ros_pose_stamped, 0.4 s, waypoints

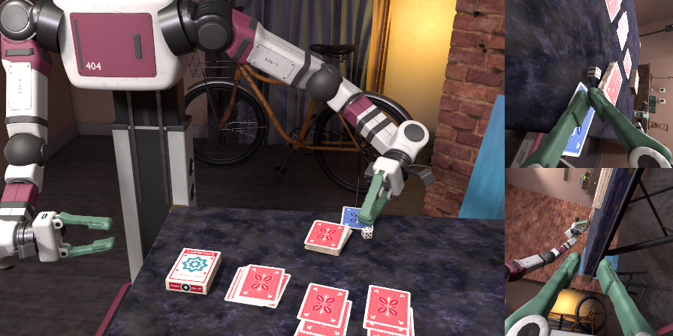R 387 48 8, -18 98 0, 0 0 -100, 26. L 292 545 17, 70 -47 -54, 44 -31 84, 0. Camera 1128 399 481, -91 -9 -40, -9 100 0
right_pose: {position: {x: 0.3870, y: 0.0481, z: 0.0079}, orientation: {x: -0.704, y: -0.063, z: 0.064, w: 0.705}}
right_gripper: {position: 0.0261}
left_pose: {position: {x: 0.2920, y: 0.5455, z: 0.0168}, orientation: {x: 0.776, y: 0.409, z: 0.228, w: 0.423}}
left_gripper: {position: 0.0000}

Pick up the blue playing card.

right_pose: {position: {x: 0.3869, y: 0.0484, z: 0.0078}, orientation: {x: -0.704, y: -0.063, z: 0.063, w: 0.705}}
left_pose: {position: {x: 0.2714, y: 0.5003, z: 0.0126}, orientation: {x: 0.749, y: 0.459, z: 0.253, w: 0.406}}
left_gripper: {position: 0.0001}
